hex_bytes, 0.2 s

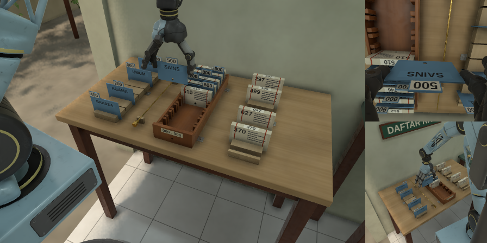R -49 443 847, 0 100 0, -91 -1 40, 121, tips 0 -75 176, 30 101 174, 0 69 178, -30 101 174. Base. Camera 613, -1 64 77, 100 2 0

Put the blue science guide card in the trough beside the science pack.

8385B48357F27FD7FC4D6800800800800800800800800800800800800800800800
